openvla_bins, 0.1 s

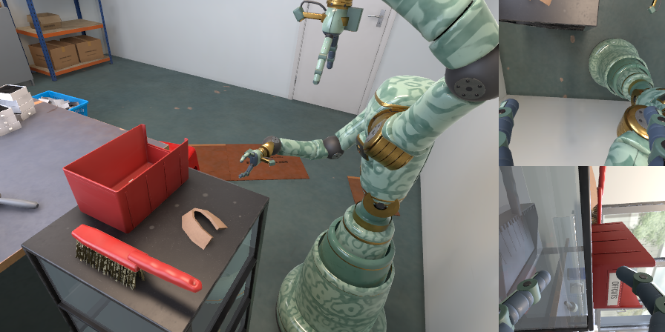R -23 7 877, -57 44 -69, 7 -81 -58, 46, tips 0 -28 96, 0 29 97. L 128 -163 499, -7 81 58, 42 -50 75, 83, tips 0 50 96, 0 -49 97. Camera 720, 8 -81 -58

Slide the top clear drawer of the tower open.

122 136 123 128 128 128 128 128 128 128 128 127 128 128 128 128 128 128 128 255 128 128 128 128 128 128
